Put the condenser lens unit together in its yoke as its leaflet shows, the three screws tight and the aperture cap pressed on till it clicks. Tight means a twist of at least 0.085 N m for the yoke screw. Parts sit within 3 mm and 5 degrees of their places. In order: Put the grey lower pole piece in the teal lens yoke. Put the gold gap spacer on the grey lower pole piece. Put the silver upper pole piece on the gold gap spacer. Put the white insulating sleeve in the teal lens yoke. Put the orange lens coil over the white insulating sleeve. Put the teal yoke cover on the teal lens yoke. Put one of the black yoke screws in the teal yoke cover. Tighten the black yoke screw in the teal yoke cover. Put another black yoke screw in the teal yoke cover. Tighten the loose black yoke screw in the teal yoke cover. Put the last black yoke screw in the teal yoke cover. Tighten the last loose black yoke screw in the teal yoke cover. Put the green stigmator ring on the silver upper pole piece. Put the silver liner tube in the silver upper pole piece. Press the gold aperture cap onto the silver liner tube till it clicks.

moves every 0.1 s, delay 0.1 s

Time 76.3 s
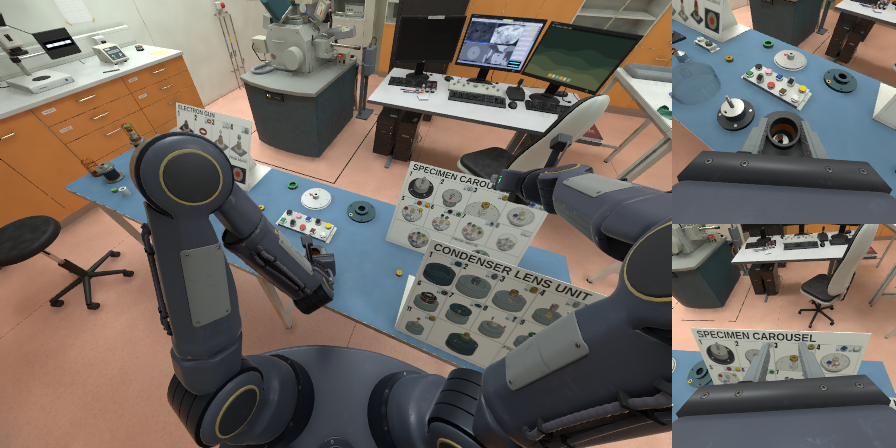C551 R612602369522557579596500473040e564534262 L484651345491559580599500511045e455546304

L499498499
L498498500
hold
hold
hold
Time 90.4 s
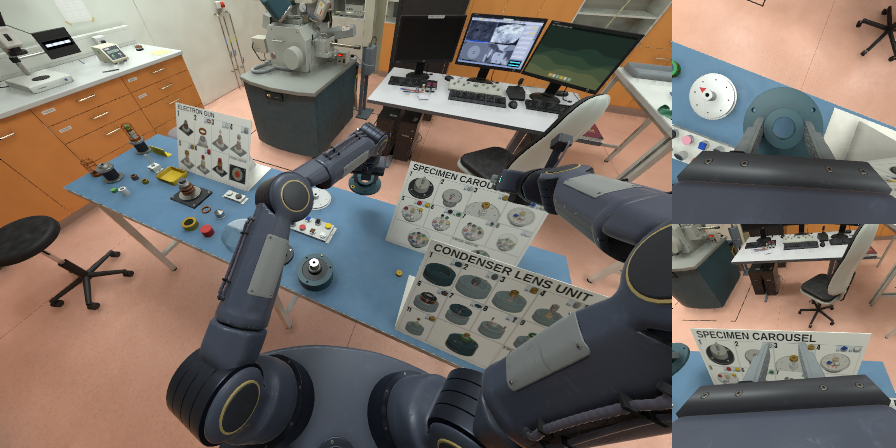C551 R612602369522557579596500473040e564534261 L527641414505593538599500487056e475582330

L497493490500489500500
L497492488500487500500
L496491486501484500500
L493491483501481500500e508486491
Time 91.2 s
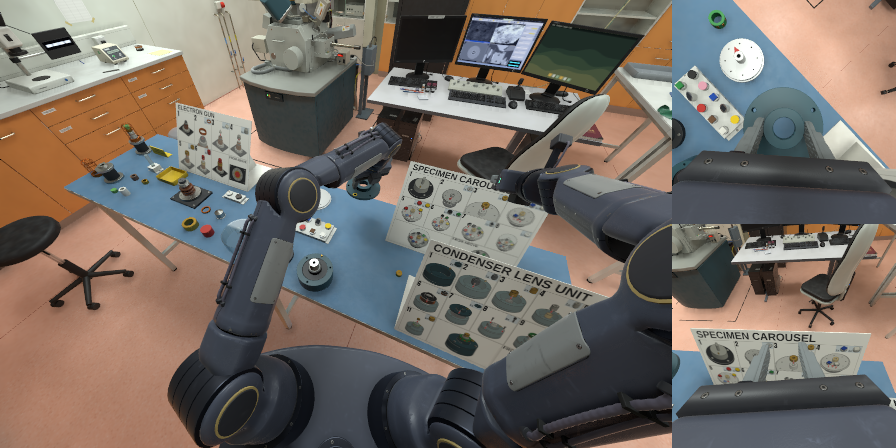C551 R612603369522557579596500473040e564534261 L524637403487593535593500536056e479573324

L482488474500465500500e511490488
L479488473501463500500e509490490
L478488471501461500500e506492492
L476488470500458500500e505493492
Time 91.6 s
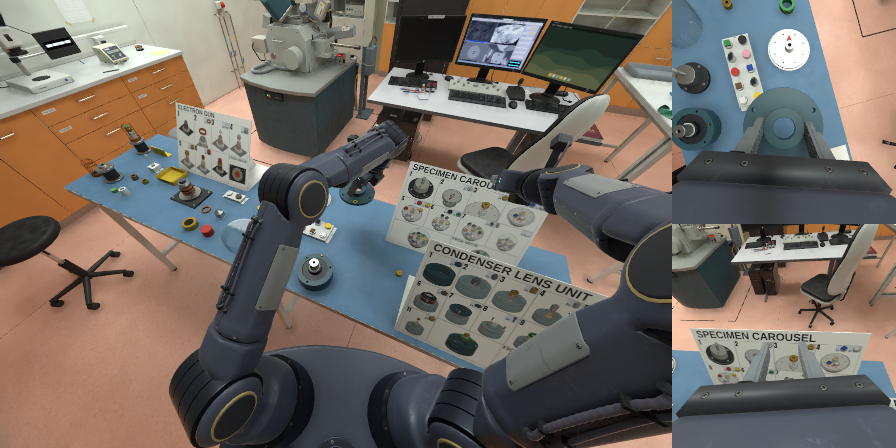C551 R612603369522557579596500473040e563534261 L517633393472593524564500577056e483568319

L475488470500457500500e502494494
L475488469500456500500e498492495
L475488469500456500500e495490495
L477487470500457500500e492489495
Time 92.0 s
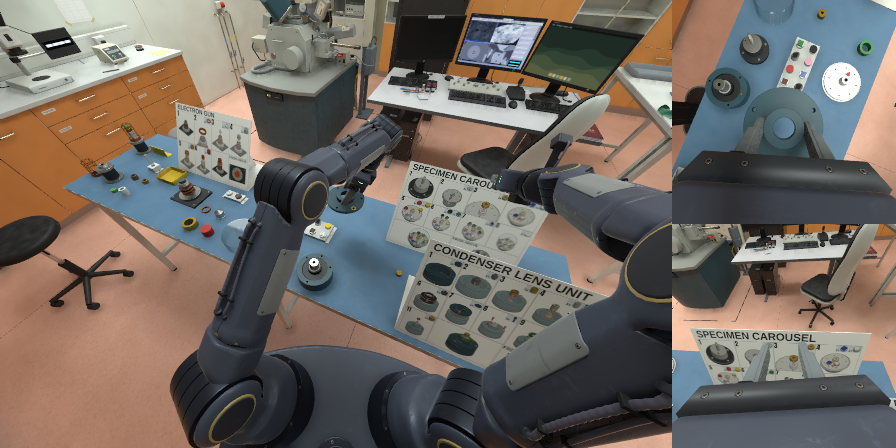C551 R611602369522557579596500473040e563534261 L506629380463593501503500600056e483563315

L478487469499457500500e489488494
L479488470499458500500e487487493
L480488471500458501500e485485491
L483489473500460501500e484484490
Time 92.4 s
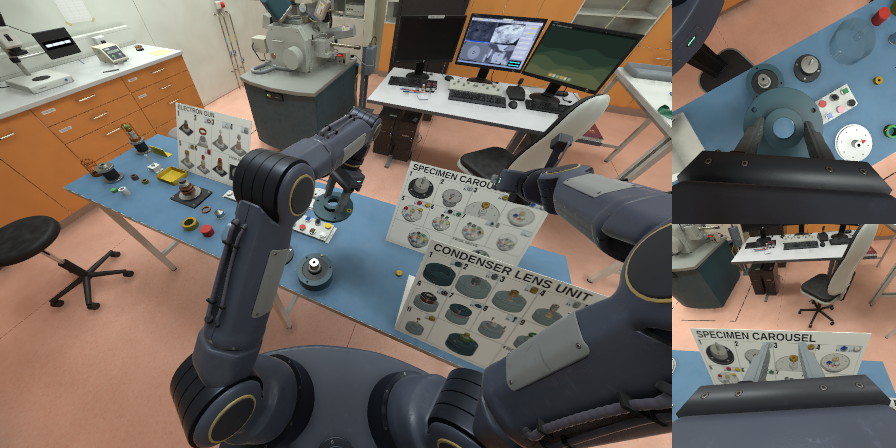C551 R612602369522557579596500473040e563534261 L497625367471593478441500580056e478557311

L484489473499459500500e483483487
L486489474499461499500e483483485
L487489476500463500500e483484483
L489489478500466500500e484485482
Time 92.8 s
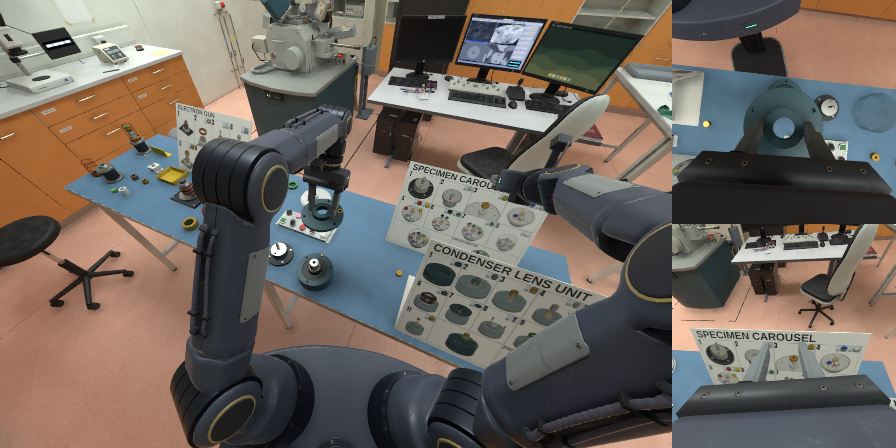C551 R612603369522557579596500473040e564534261 L490621356488593465405500532056e470549305

L491490480500468500500e485486482
L492491482499472500500e486487483
L493491485499475500500e488489484
L494492487500478500500
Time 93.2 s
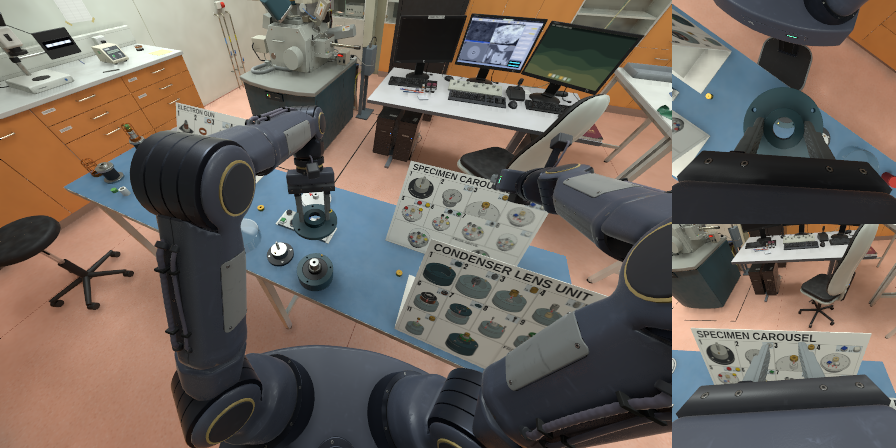C551 R612602369522557579596500473040e564534262 L487618348506593463401500484056e463542296

L495493489500481500500
L496493491500485500500
L497494493500489500500
L498495495499493500500
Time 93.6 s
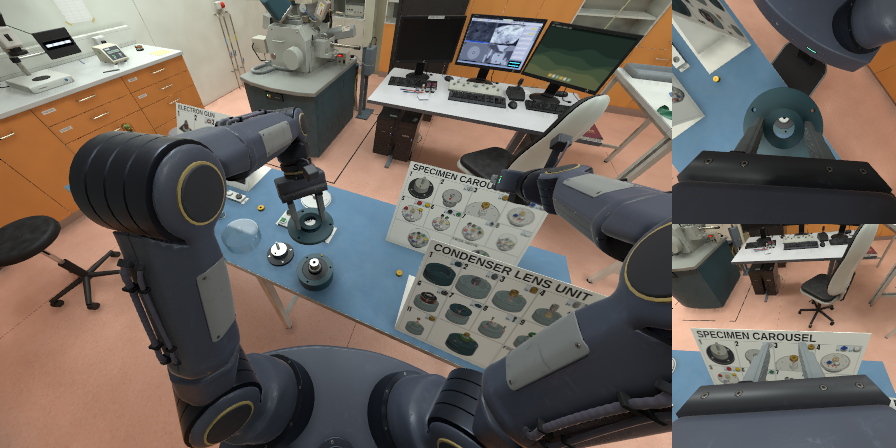C551 R612602369522557579596500473040e564534262 L485617343517593467410500456056e459538289

L499496497
L499497498500499500500
hold
hold
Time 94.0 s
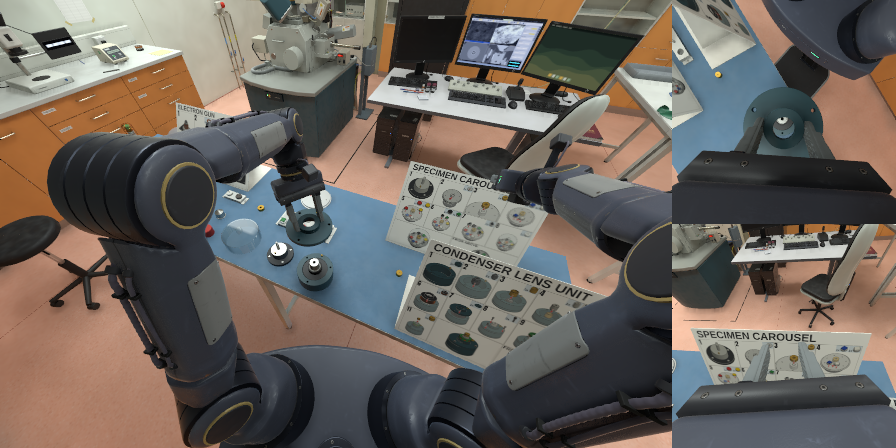C551 R612602369522557579596500473040e564534262 L484616342519593467414500450056e457538288

L499498499
L499508499
L500521499
L500533499
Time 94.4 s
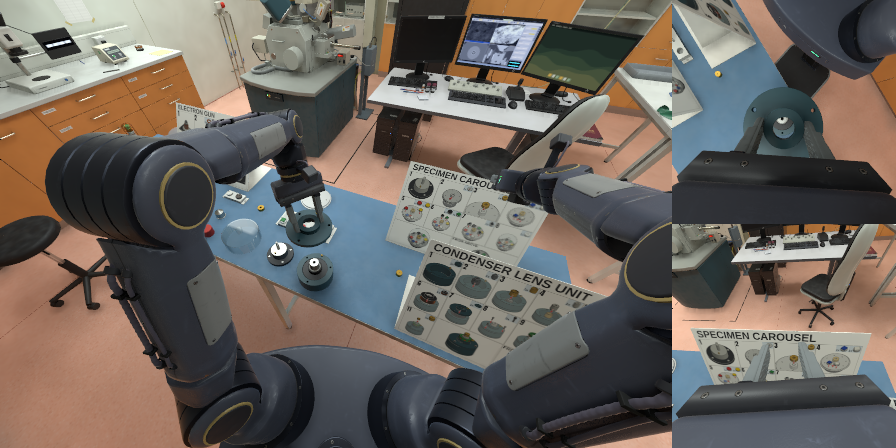C551 R612602369522557579596500473040e564534262 L484618342519593468414500450056e457538288

L499540500
L499543499e513510519
L499544499e514512520
L499539499
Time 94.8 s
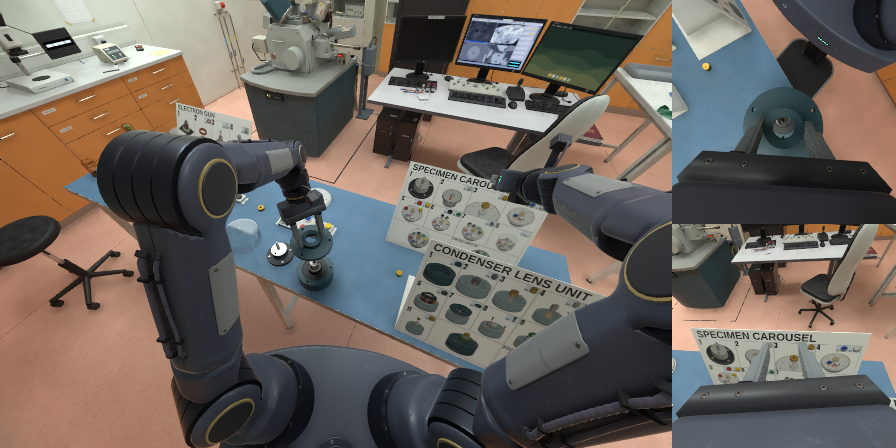C551 R612602369522557579596500473040e564534262 L484636342519593468414500450056e462541295

L499536499
L499529499
L499521499
L499511499
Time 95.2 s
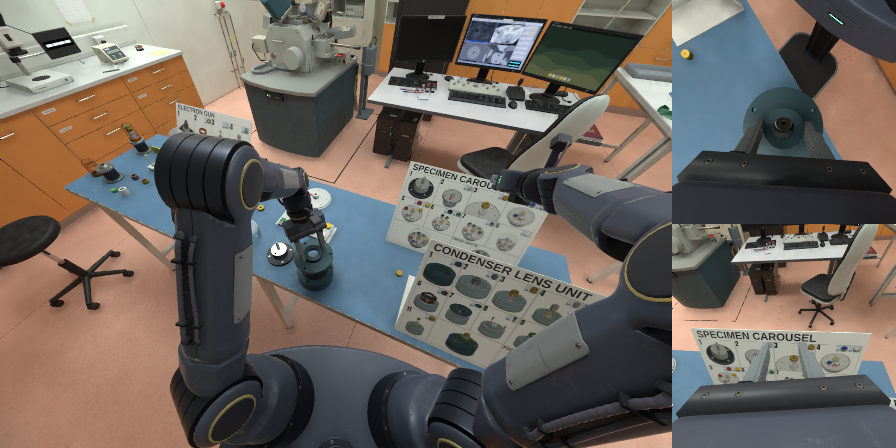C551 R612602369522557579596500473040e564534261 L484653342519593468414500450056e466546302

hold
hold
hold
hold
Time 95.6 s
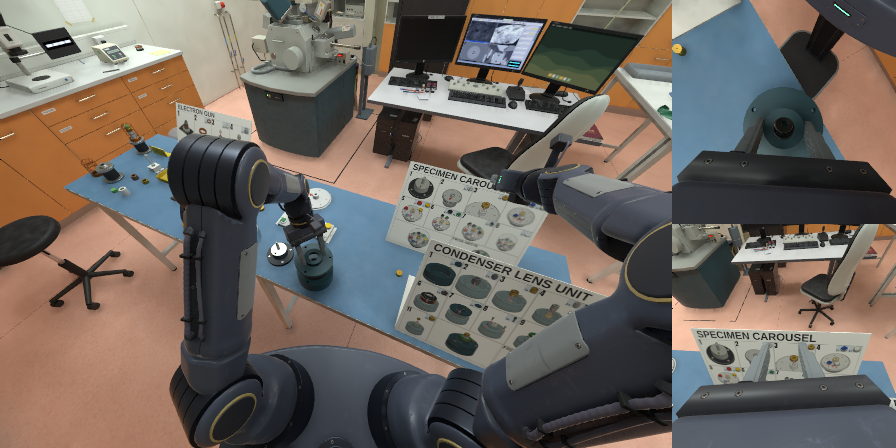C551 R612602369522557579596500473040e564534261 L484657342519593468414500450056e466548304

hold
L499498499
L499500498501500500500
L499502498
L500502498501500501500
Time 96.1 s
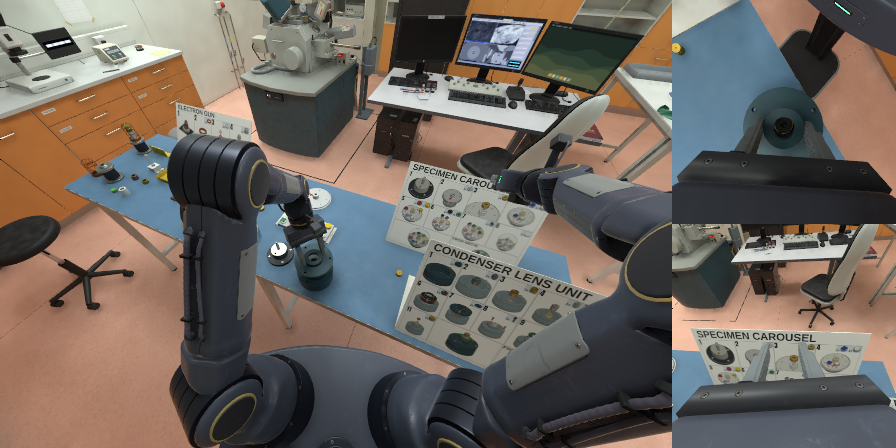C551 R612602369522557579596500473040e564534261 L484658341518593469414500450056e466548304

L499502498501500501500
L499501498
L499502499501500500500
L499502499
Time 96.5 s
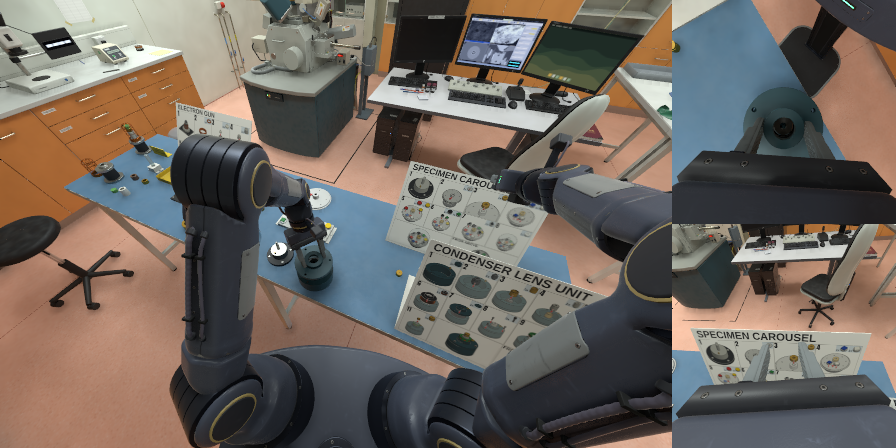C551 R612602369522557579596500473040e564534262 L484660341517594470414500450056e467548305

L499502499
L500502499
L500502499
L500502499
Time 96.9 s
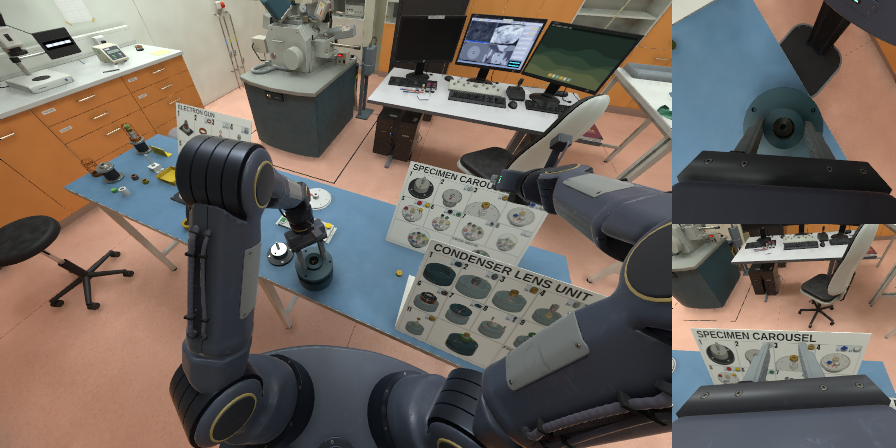C551 R612602369522557579596500473040e564534261 L484662341517594470414500450056e467549306

L499502500
L499502500
L499502500
L499502499
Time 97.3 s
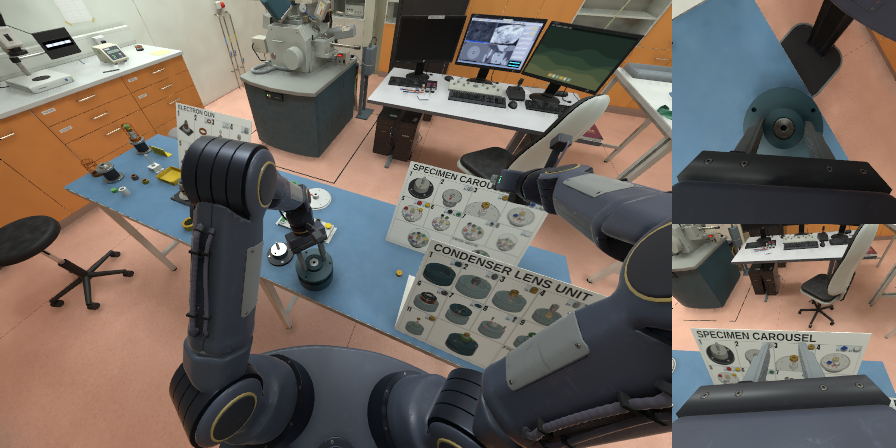C551 R612602369522557579596500473040e564534261 L484665341517594470414500450056e468550307

L499502499
L499503499
L499505499
L500497499
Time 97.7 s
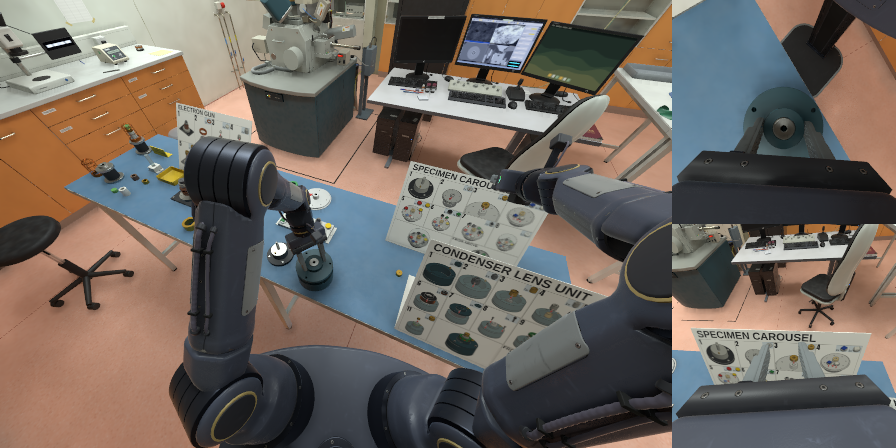C551 R612602369522557579596500473040e564534262 L484666342518594470414501450056e468551308

L499494499500500501490
L499494499500500500490
L499497499500500500490
hold
hold
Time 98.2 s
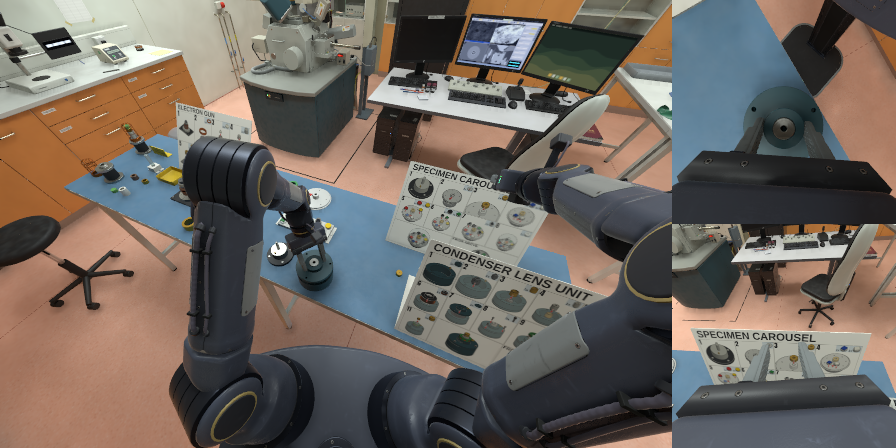C551 R612602369522557579596500473040e564534262 L484665341518594470414500450056e468551308

L499496499501500501500
L499496499504500503500
L500496499506499503500
L500496499506498503500
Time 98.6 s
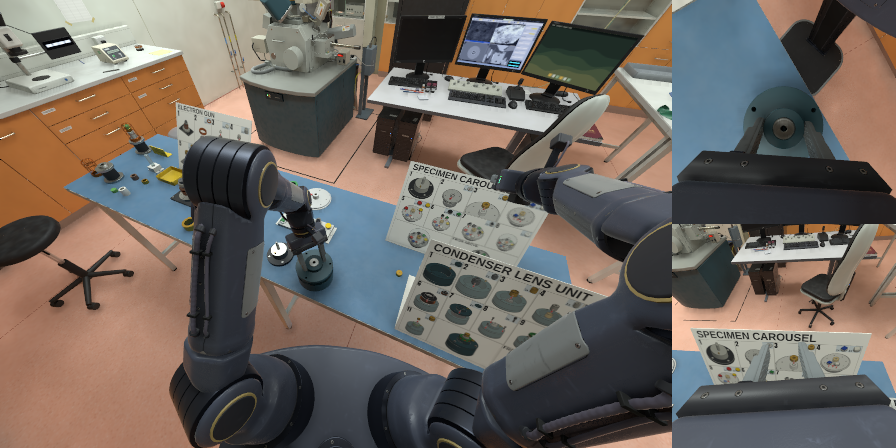C551 R612602369522557579596500473040e564534261 L484665341516595473414500450056e469550306

L499497499505499503500
L499499499503500502500
L499502499
L499504500
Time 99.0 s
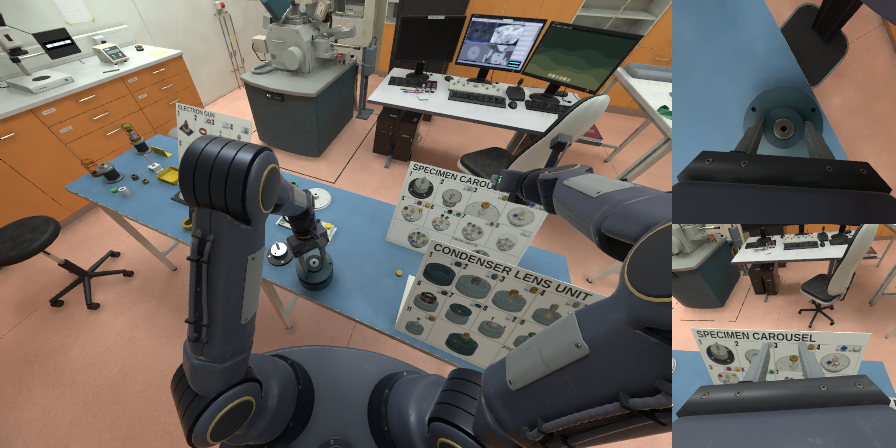C551 R612602369522557579596500473040e564534262 L484665341512597480414500448056e470548303

L499503499
L499502499
L499503499
L499504499
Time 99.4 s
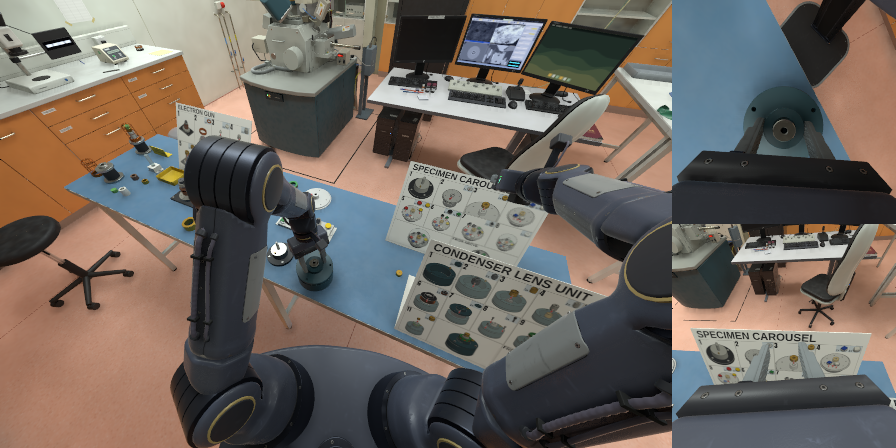C551 R612602369522557579596500473040e564534262 L484667341512597480414500448056e471549304

L499496499
L499494499
hold
hold
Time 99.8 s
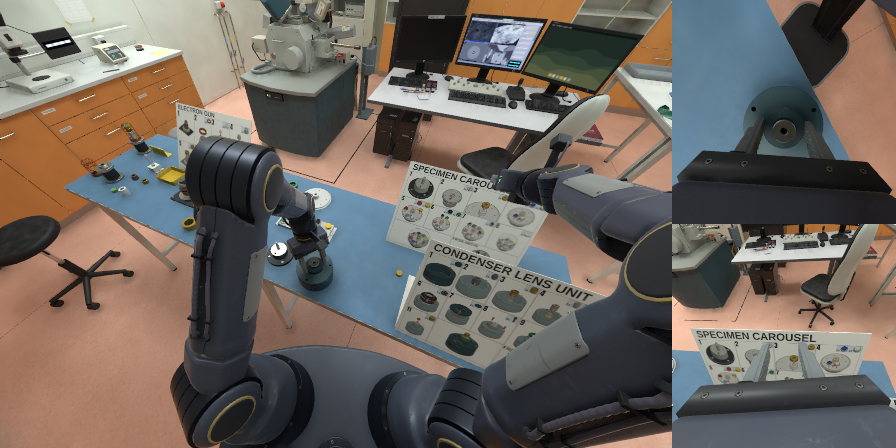C551 R612602369522557579596500473040e564534261 L484668341512597480414500448056e471549304

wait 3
L499496500
hold
L499499500
L499502500
L499502500
L499501499
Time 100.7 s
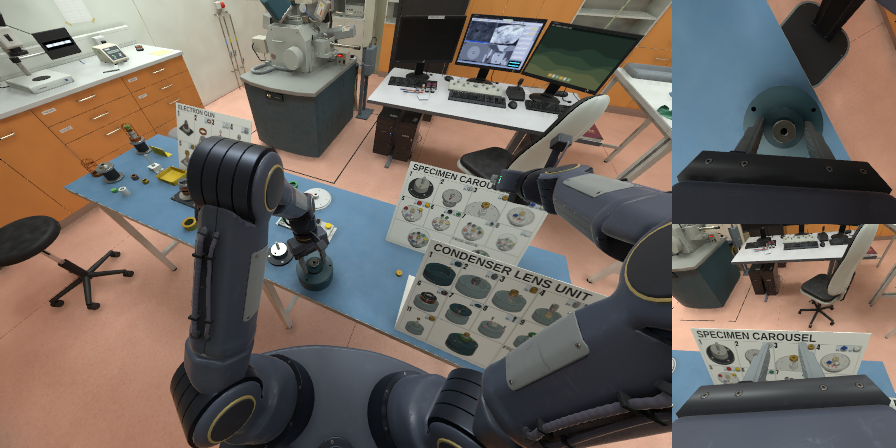C551 R612602369522557579596500473040e564534262 L484668341512597480414500448056e471549305

hold
hold
L499497499500500500500
hold
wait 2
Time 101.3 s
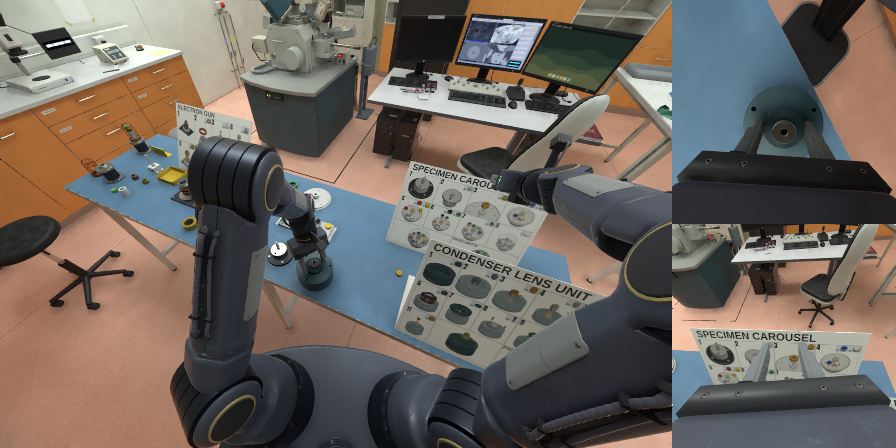C551 R612602369522557579596500473040e564534262 L484669341512597480414500448056e470549305

R503504496497495499486 L500499499500500500514
R507510493495489499500 L500499499500500500510
R511514491493486499500
R511516491492485498500 L500498499
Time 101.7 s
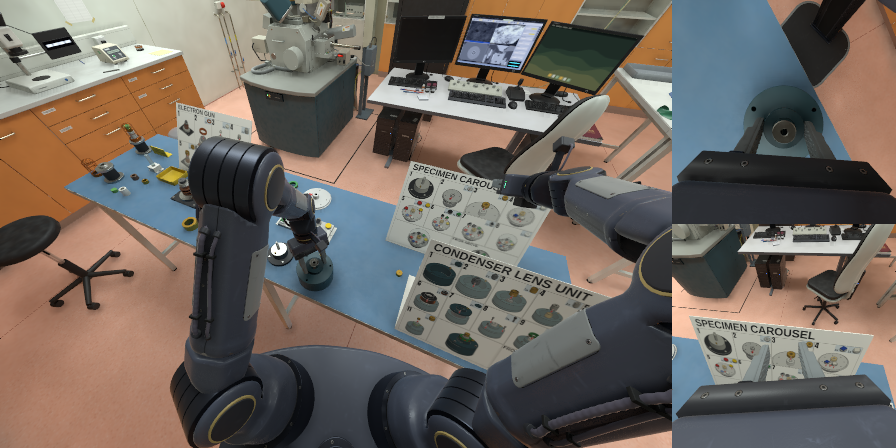C551 R614606368514561578599498483033e567534262 L484669341512597480414500448064e471550306

R511517491492483498500 L499489499500500501500
R510516490492483499500 L499479499
R510515489492484498500 L499470498
R508515490492484498500 L498465497500499500500
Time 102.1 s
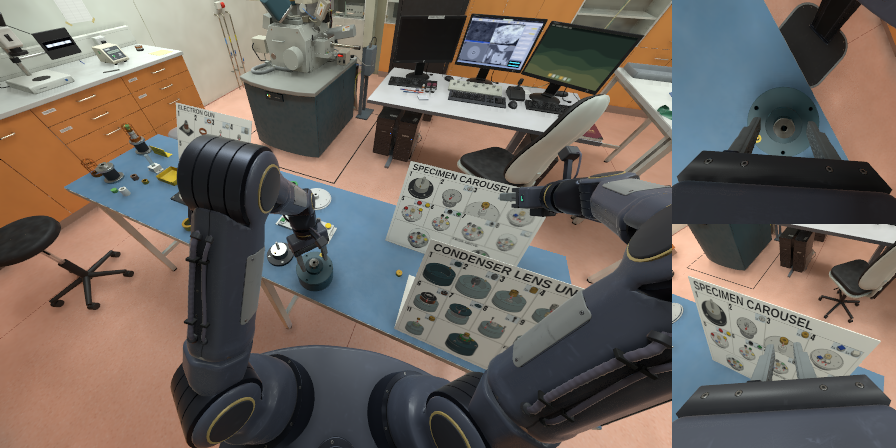C551 R619613364498570571600495508026e573537268 L484663341511597480414499448066e470547303

R507515490491484498500 L495465494500495498500
R507515490491484498500 L491468489499490497500
R506515489492484498500 L487471484498486496500
R505515489492483498500 L485473482498484495500
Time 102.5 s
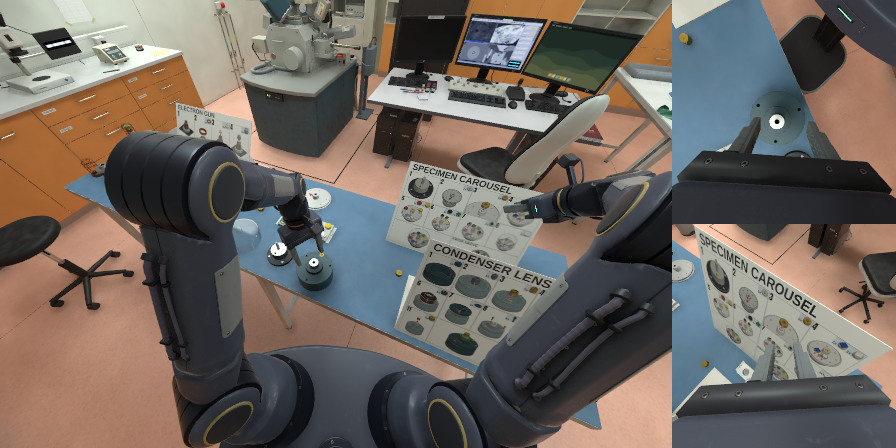C551 R622620360484579559594494533026e576541278 L481648338516597481420501440066e463540292

R504514489492483498500 L484473480497483494500
R503514490492484498500 L484473479497482494500
R503513490492484498500 L483473480498482494500
R502514489492484498500 L483473480498483494500
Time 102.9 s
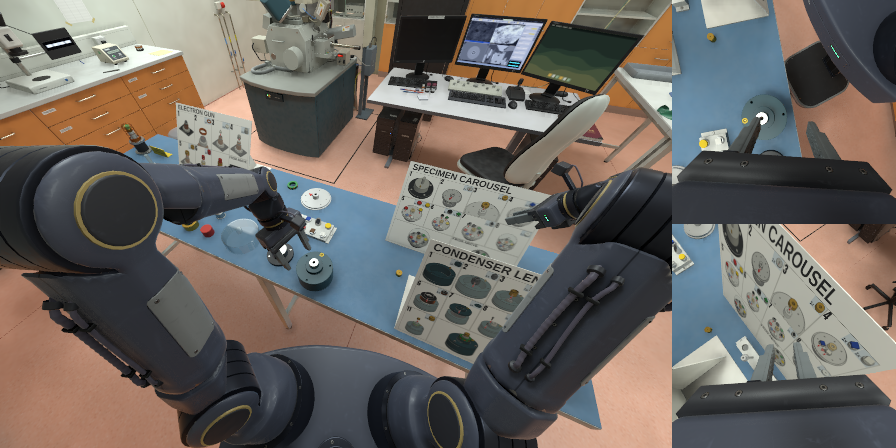C551 R625627356473586543583497556026e581547286 L475636330530594484439505421066e449535279

R502516488494484495500 L484473480497483494500
R501518488496484493500 L484474480497483494500
R499518488497484492500 L483474481497483495500
R497518487497484492500 L483473481497482495500
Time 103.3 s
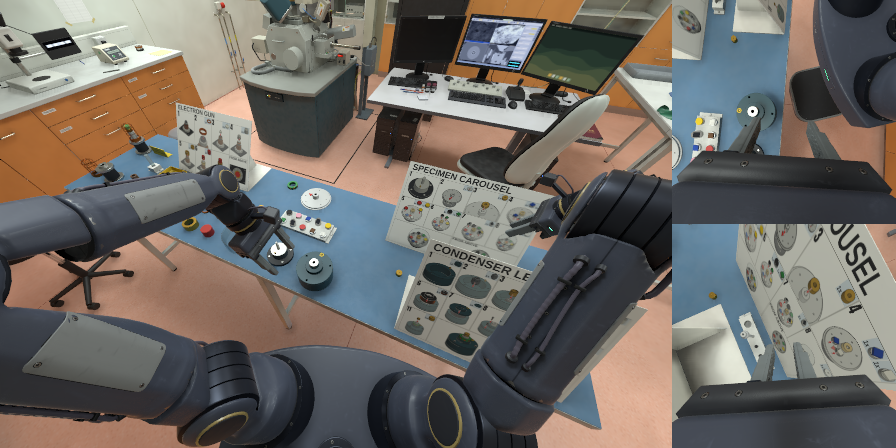C551 R626635351471591529566497575026e583551291 L468625321542590490463507407066e428536262

R495517488497484492500e493501506 L484474483498482494500
R493517488497484492500 L484475484498483494500
R491516489497484492500 L485477487497483494500e472525468
R489516489497484492500 L486478491497482494500e481522471
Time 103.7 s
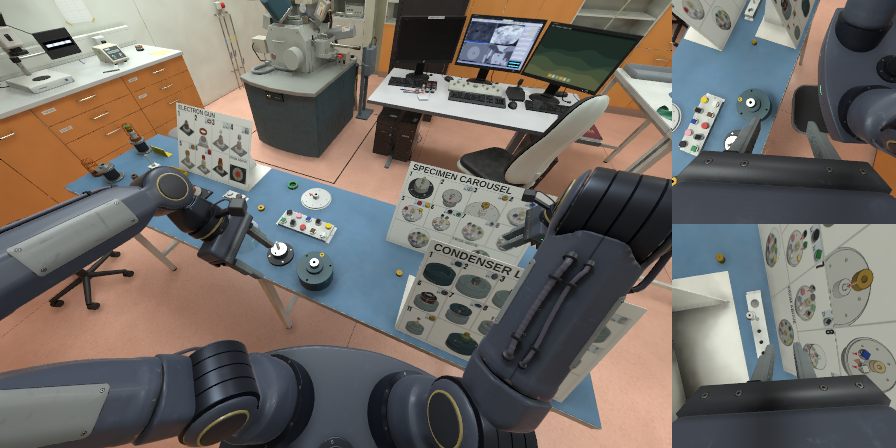C551 R623643346477596518545494589026e581552294 L461614315551586500489506401066e405548245

R487515489497484492500 L487481495497483495500e490516475
R487515489497484492500 L487483499498483495500
R487515489497484492500 L488484503498482494500
R487515489497484492500 L489486507499483494500
